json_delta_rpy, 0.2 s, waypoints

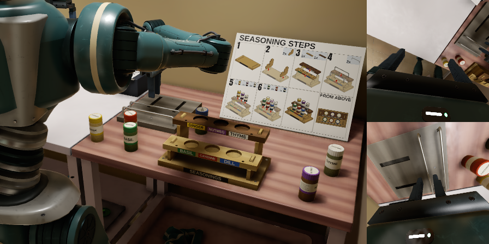R 517 -196 920, -1 2 -100, -97 26 1, 26. L 484 111 1119, 0 0 -100, 0 -100 0, 110. Base. Camera -719 -487 1446, 88 14 -45, 16 -99 2

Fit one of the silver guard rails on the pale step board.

{"right": {"position": {"x": -0.5, "y": -0.2, "z": -9.6}, "rotation": {"roll": -0.4, "pitch": -0.3, "yaw": 0.0}}, "base": {"forward": -0.2, "left": 0.0, "turn_left": 0.0}}
